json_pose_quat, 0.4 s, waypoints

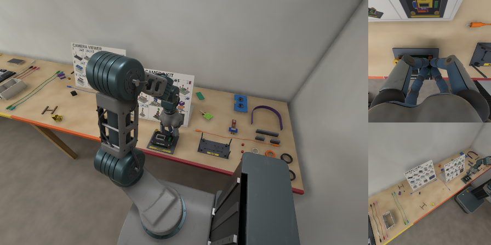R 156 -374 78, 0 0 -100, -72 70 0, 13, tips 0 -15 157, 15 0 158, 0 16 157, -16 0 157. Base. Head -74 50. Camera -39 89 752, 17 -61 -77, -96 -27 0
{"arm": {"position": [0.156, -0.374, 0.078], "rotation": [0.002, -0.390, 0.921, 0.001], "gripper": 0.013, "thumb": [0.000, -0.015, 0.157], "index": [0.015, 0.000, 0.158], "middle": [0.000, 0.016, 0.157], "ring": [-0.016, 0.000, 0.157]}, "base": [0.000, 0.000, 0.000], "head": [-1.299, 0.878]}

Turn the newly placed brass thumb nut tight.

{"arm": {"position": [0.156, -0.374, 0.077], "rotation": [0.001, -0.778, 0.629, 0.002], "gripper": 0.000, "thumb": [0.000, -0.007, 0.157], "index": [0.007, 0.000, 0.158], "middle": [0.000, 0.009, 0.157], "ring": [-0.010, 0.000, 0.157]}}
